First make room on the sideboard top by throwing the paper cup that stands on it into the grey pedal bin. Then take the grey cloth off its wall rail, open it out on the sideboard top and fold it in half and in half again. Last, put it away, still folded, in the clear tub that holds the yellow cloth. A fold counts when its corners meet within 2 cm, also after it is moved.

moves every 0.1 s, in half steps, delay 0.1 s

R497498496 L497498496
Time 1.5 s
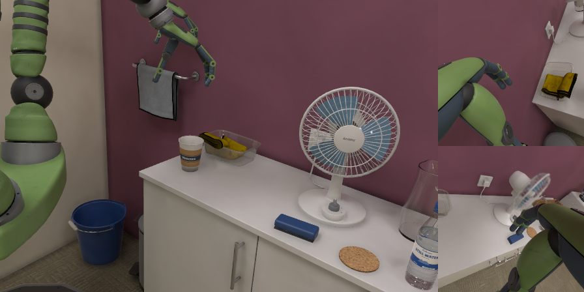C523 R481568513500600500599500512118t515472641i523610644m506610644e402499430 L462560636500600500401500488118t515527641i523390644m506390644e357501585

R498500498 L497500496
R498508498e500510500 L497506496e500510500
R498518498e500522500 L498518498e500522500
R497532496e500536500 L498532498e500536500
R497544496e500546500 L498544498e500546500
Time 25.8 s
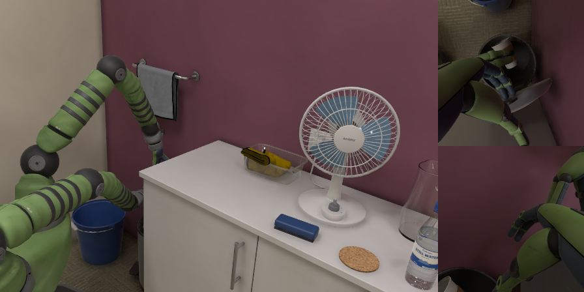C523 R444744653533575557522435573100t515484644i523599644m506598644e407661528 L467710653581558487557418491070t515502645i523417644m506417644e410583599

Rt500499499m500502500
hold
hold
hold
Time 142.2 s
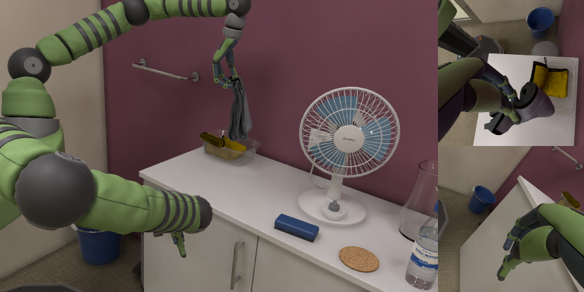C523 R488673472506597525464479591030t515518647i523564644m506563643e451576369 L525581581550587500586451489010t514466646i524444646m506438642e432532605

L565504546504552499500
L565508546504552499500
L565510546504550499500
L564510544504550499500
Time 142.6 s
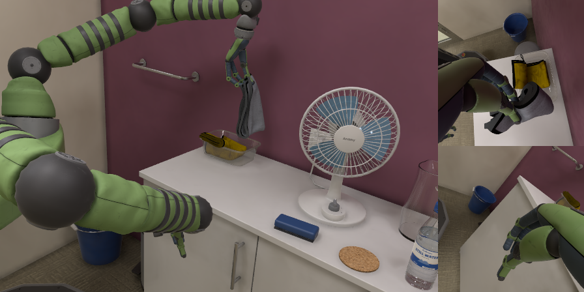C523 R488673472506597525464479591030t515518647i523564644m506563643e451576369 L535582587548587488580451466010t515466646i524444646m506438642e438536600

L558510541504546499500
L541506530504534499500t502472495
hold
L508500507
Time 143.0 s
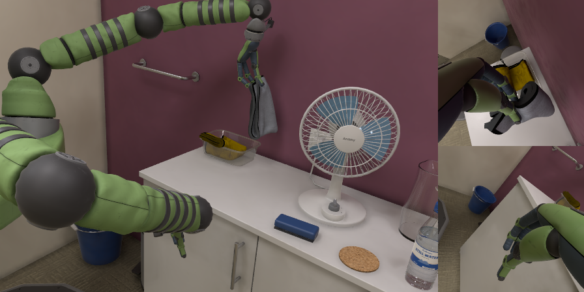C523 R488673472506597525464479591030t515518647i523564644m506563643e451576369 L543584592544587479572452450010t515466646i524444646m506438642e443540594

hold
L498498502502502498500
hold
L496498501
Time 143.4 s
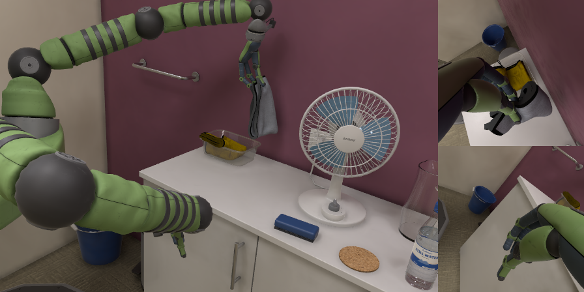C523 R488673472506597525464479591030t515518647i523564644m506563643e451576369 L543584593544587480571452448010t515466646i524444646m506438642e443540593

hold
hold
hold
hold
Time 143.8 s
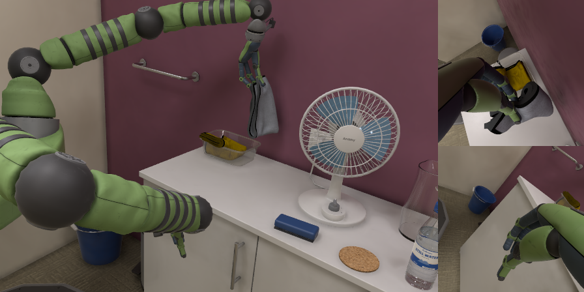C523 R488673472506597525464479591030t515518647i523564644m506563643e451576369 L543584593544587480571452448010t515466646i524444646m506438642e443540594

hold
hold
hold
hold
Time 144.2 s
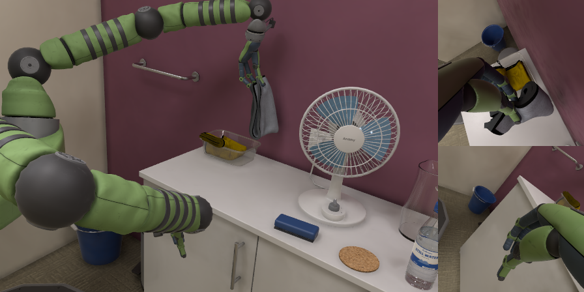C523 R488673472506597525464479591030t515518647i523564644m506563643e451576369 L543584593544587480571452448010t515466646i524444646m506438642e443540594

hold
hold
hold
hold
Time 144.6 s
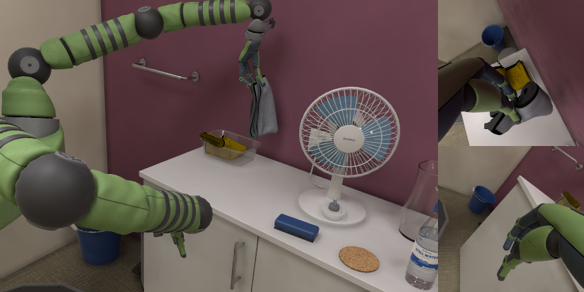C523 R488673472506597525464479591030t515518647i523564644m506563643e451576369 L543584593544587480571452448010t515466646i524444646m506438642e443540594

hold
hold
hold
hold
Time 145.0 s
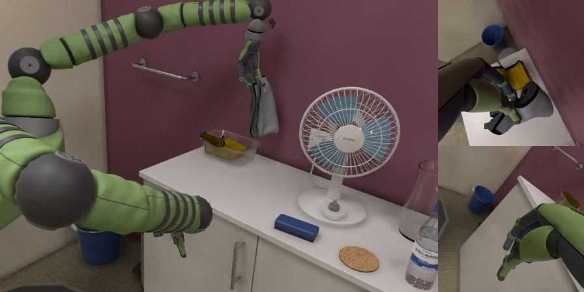C523 R488673472506597525464479591030t515518647i523564644m506563643e451576369 L543584593544587480571452448010t515466646i524444646m506438642e443540594

hold
hold
hold
hold
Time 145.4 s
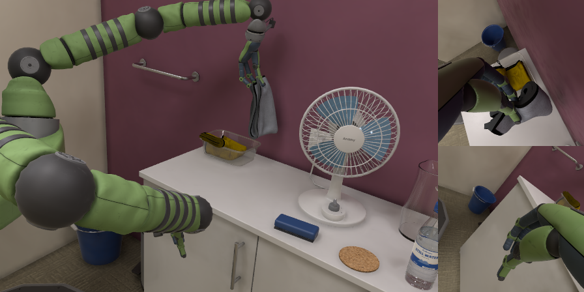C523 R488673472506597525464479591030t515518647i523564644m506563643e451576369 L543584593544587480571452448010t515466646i524444646m506438642e443540594

hold
hold
L500500498
L516514487
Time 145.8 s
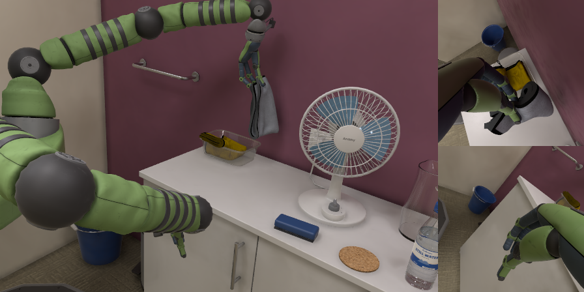C523 R488673472506597525464479591030t515518647i523564644m506563643e451576369 L543584593544587480571452448010t515466646i524444646m506438642e443540594

L532530475
L540548467
L540558467
L530570475
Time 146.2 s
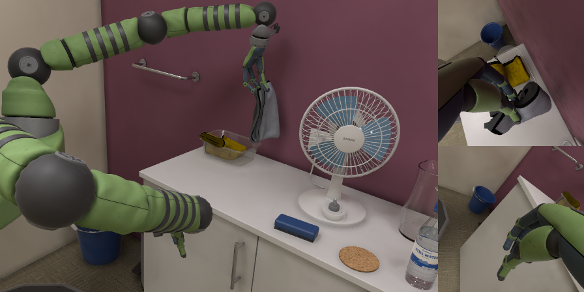C523 R488673472506597525464479591030t515518647i523564644m506563643e451576369 L549590588544587479571452448010t515466646i524444646m506438642e448545587

L518576486
L507580494500500498500
L497578505
L477568517497500496500
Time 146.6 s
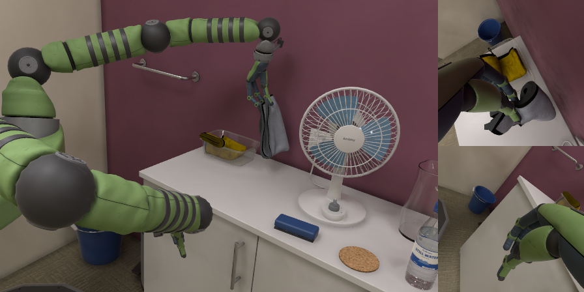C523 R488673472506597525464479591030t515518647i523564644m506563643e451576369 L552602587545587480571452448010t515466646i524444646m506438642e450551587

L460556533
L440540547497500495500
L428532556495500495500
L423528561495500495500
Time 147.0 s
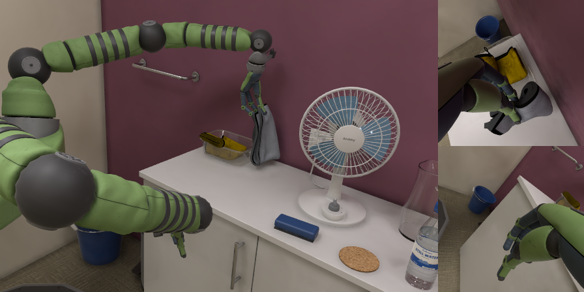C523 R488673472506597525464479591030t515518647i523564644m506563643e451576369 L545610593547586479570450449010t515466646i524444646m506438642e442551602

L419530564495500495500
L421532563494500493500e422504596
L421534563492500493500e419508591
L423538563492500493500e419510582
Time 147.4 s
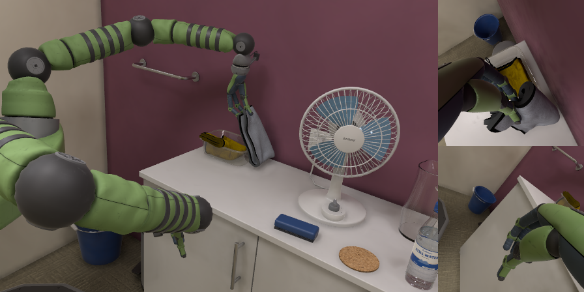C523 R488673472506597525464479591030t515518647i523564644m506563643e451576369 L533615602549584476568446451010t515466646i524444646m506438642e430550618

L425540563492500493500e423504571
L427542562492500491500e422508567
L429546560492500491500
L429548560492500491500
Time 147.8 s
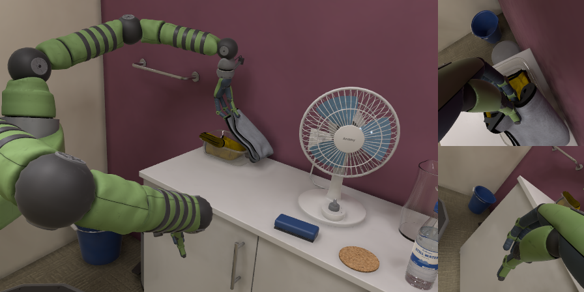C523 R488673472506597525464479591030t515518647i523564644m506563643e451576369 L522622612552581473566441454010t515466646i524444646m506438642e417551629

L430550558494500493500
L434552555494500493500
L439552552495500495500
L444550546495500495500
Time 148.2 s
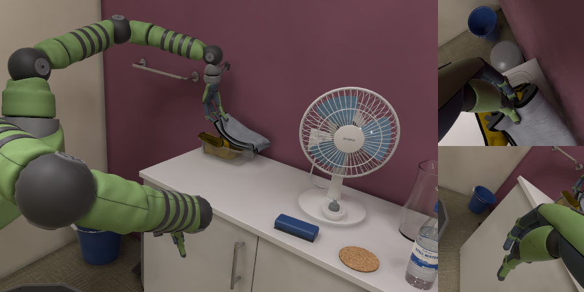C523 R488673472506597525464479591030t515518647i523564644m506563643e451576369 L513630621555578471564438456010t514466646i524444646m506438642e405553637

L453548540495500495500
L470544523
L489540508
L500526498
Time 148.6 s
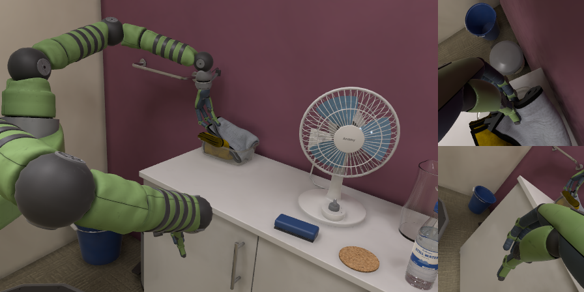C523 R488673472506597524464479591030t515518647i523564644m506563643e451576369 L507637625557576469563435457010t514466646i524444646m506438642e399556640

hold
hold
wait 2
L498502498
L500498498
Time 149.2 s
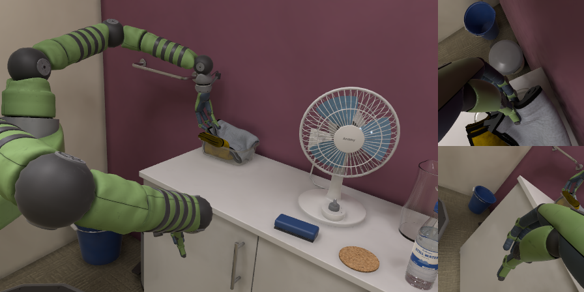C523 R488673472506597524464479591030t515518647i523564644m506563643e451576369 L508639625557576469563436457009t514466646i524445646m506440641e400557640

L504476491502500500500
L512448481502500502500e514480489
L521420471e523470483
L526404466505500503500
L533400460505502505500
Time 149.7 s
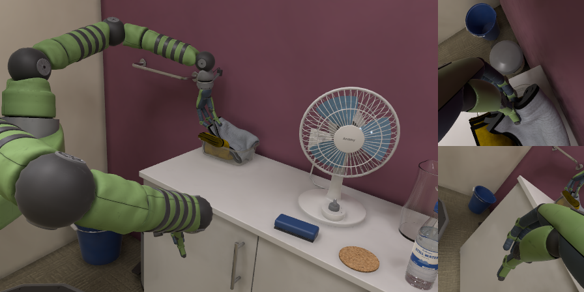C523 R488673472506597524464479591030t515518647i523564644m506563643e451576369 L510632623556577470564437457010t514466646i524445646m506438642e403553638

L540396455505502505500
L549394451505502505500
L554392446508502507500
L558394443508502507500
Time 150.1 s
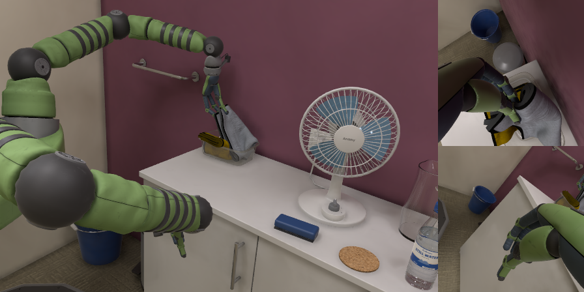C523 R488673472506597524464479591030t515518647i523564644m506563643e451576369 L516616616553580472566440455010t514466646i524445646m506438642e411546631

L563398440508502507500
L568404437508502507500
L574412433508502507500
L577424431508500507500
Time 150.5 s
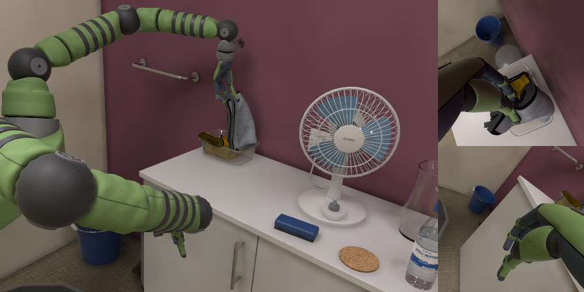C523 R488673472506597524464479591030t515518647i523564644m506563643e451576369 L526601607550583475568445452010t514466646i524444646m506438642e423541620

L579438430508500507500
L579458430507500505500i495526488
L581474430505502505500
L581492430505502503500
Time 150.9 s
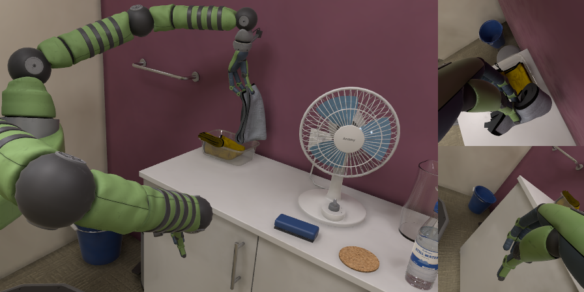C523 R488673472506597524464479591030t515518647i523564644m506563643e451576369 L539592597546586477570449450009t515466646i524444647m506438642e438542603

L578502433505502503500
L557506449504500501500
L530504469m500504498
hold
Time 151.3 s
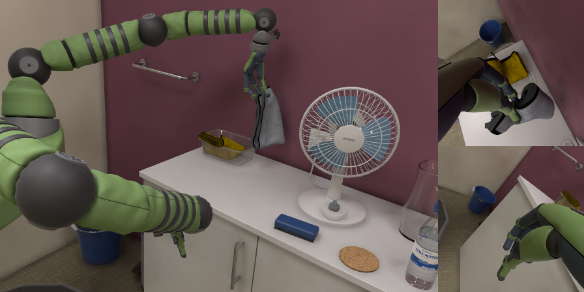C523 R488673472506597525464479591030t515518647i523564644m506563643e451576369 L550593587544587478571451448009t515466646i524444647m506438642e450547585

hold
Lt502472495
L498498500
hold
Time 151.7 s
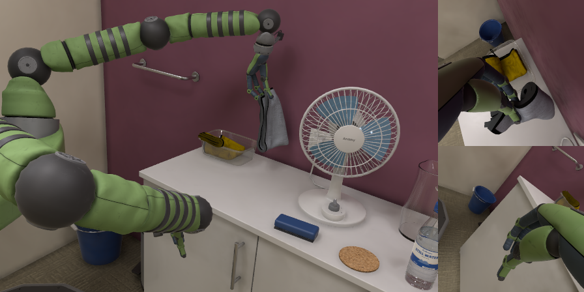C523 R488673472506597525464479591030t515518647i523564644m506563643e451576369 L551593586544587479571452449009t515465646i524444647m506438642e450547584

hold
Lt502471495
hold
hold
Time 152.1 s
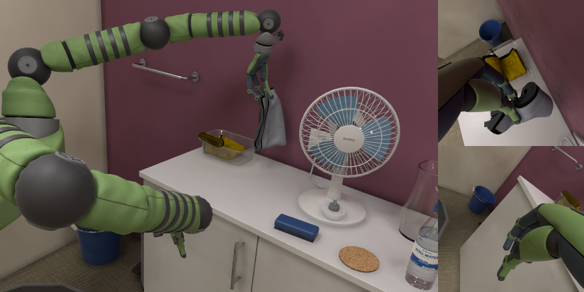C523 R488673472506597525464479591030t515518647i523564644m506563643e451576369 L551593586544587479571452449009t515465646i524444647m506438642e450547584

hold
hold
hold
hold
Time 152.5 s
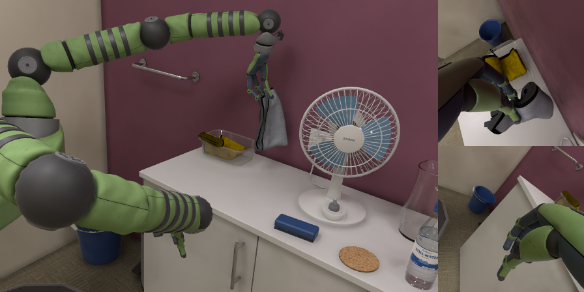C523 R488673472506597525464479591030t515518647i523564644m506563643e451576369 L551593586545587479571452449009t515465646i524444647m506438642e450547584

hold
hold
hold
hold
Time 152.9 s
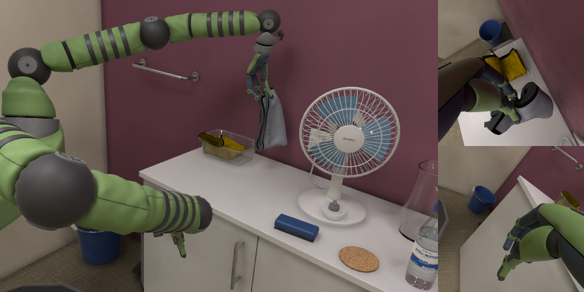C523 R488673472506597525464479591030t515518647i523564644m506563643e451576369 L551593586545587479571452449009t515465646i524444647m506438642e450547584

hold
hold
hold
hold
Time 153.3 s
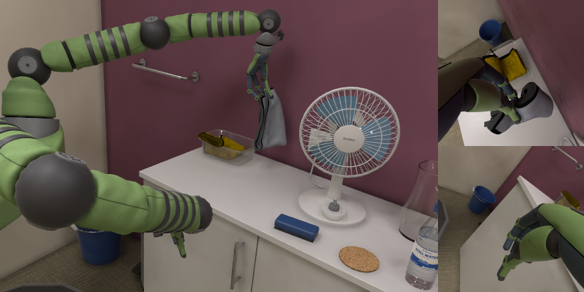C523 R488673472506597525464479591030t515518647i523564644m506563643e451576369 L551593586545587479571452449009t515465646i524444647m506438642e450547584

hold
hold
hold
hold
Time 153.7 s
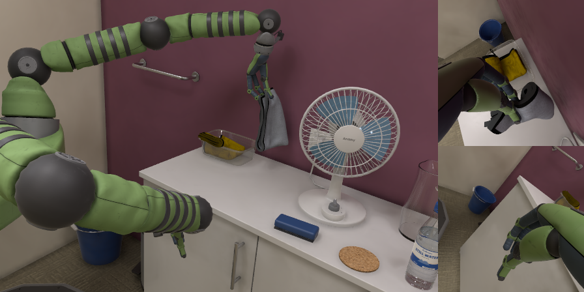C523 R488673472506597525464479591030t515518647i523564644m506563643e451576369 L551593586545587479571452449009t515465646i524444647m506438642e450547584

hold
hold
hold
hold
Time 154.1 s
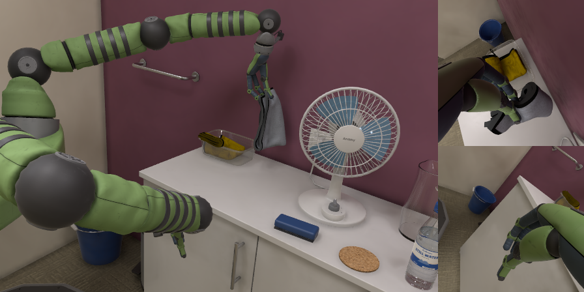C523 R488673472506597525464479591030t515518647i523564644m506563643e451576369 L551593586545587479571452449009t515465646i524444647m506438642e450547584

hold
hold
hold
L493514495500486500500
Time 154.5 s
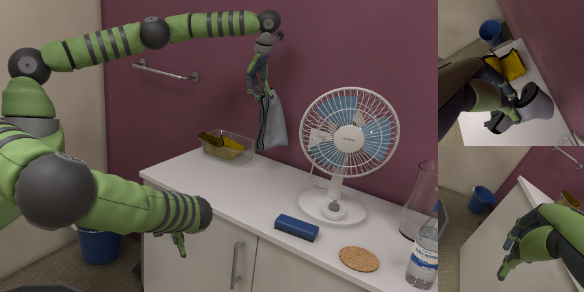C523 R488673472506597525464479591030t515518647i523564644m506563643e451576369 L551593586545587479571452449009t515465646i524444647m506438642e450547584

L490532490500472500500
L485548487500460500500
L485554485500454500500
L482554483500452500500i494527488
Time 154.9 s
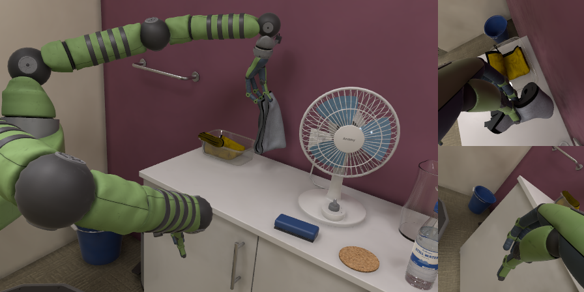C523 R488673472506597525464479591030t515518647i523564644m506563643e451576369 L550598585547587486577452459009t514465646i524444647m506438642e450549586

L481552488498454500500
L473548499498462498500m500505499
L464542512498474498500e479516556
L451536531499488496500
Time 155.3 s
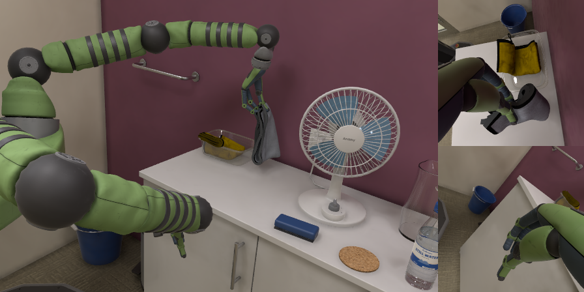C523 R488673472506597525464479591030t515518647i523564644m506563643e451576369 L548606584549587497585451479009t508465645i516444647m506437642e448551591

L440530543499498494500
L433526553496506493500
L430524556496512493500
L428526558497516495500
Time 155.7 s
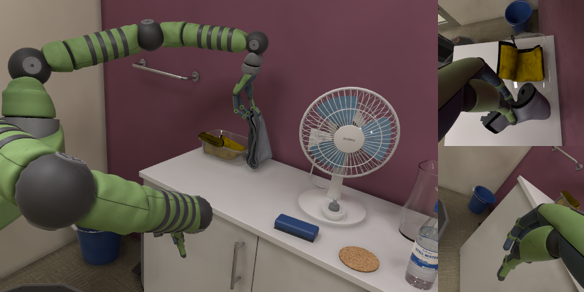C523 R488673472506597525464479591030t515518647i523564644m506563643e451576369 L539611591552585497584449480009t508465645i516444647m506438642e439550607

L430528558497520495500
L431530559497522495500
L433534559496524493500
L435536559496526493500
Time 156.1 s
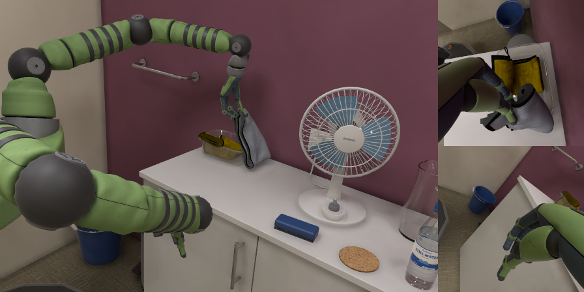C523 R488673472506597525464479591030t515518647i523564644m506563643e451576369 L529616600554584490579446473009t508465645i516444647m506438642e427549620

L438536556496526493500
L440536554496526493500e429514560
L441540551496524493500
L443542551496524493500
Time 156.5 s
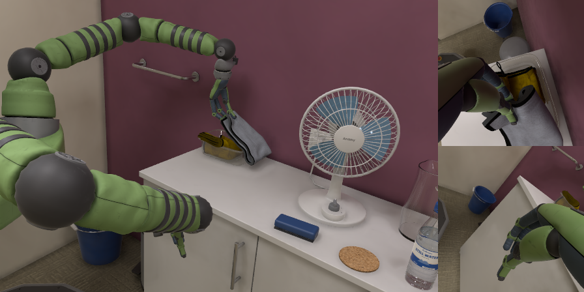C523 R488673472506597525464479591030t515518647i523564644m506563643e451576369 L520622608555581482573442463009t509465645i516444647m506438643e415550630

L448538546494522493500
L462528533497516495500
hold
hold
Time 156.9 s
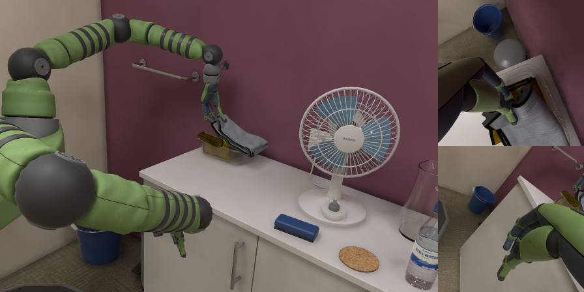C523 R488673472506597525464479591030t515518647i523564644m506563643e451576369 L513627614556579474566439457009t509465645i516444646m506438643e407552636

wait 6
L498496498
hold
hold
R505466536504496481500t500494500i500506500m500506500 L504466489500492500500
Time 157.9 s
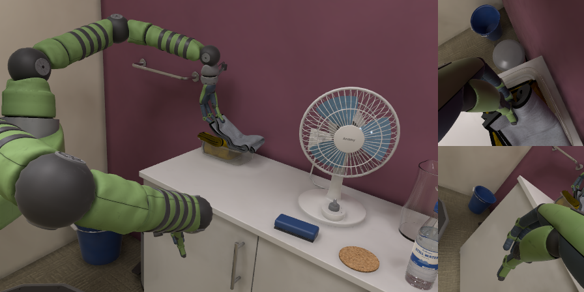C523 R488673472506597524464479591030t515518647i523564644m506563643e451576369 L512628615556579473566439456009t509465645i516444646m506438643e406552636

R512436575506490462500t500497500i500503500m500503500 L510436478498482502500
R516408607511486447500t500493499i500507500m500508500 L514408468499474504500
R517398621512484440500t500497500i500502500m500503500 L515400464499468506500e532458467
R518396625515484437500t500492499i500507500m500507500 L520400461501460506500
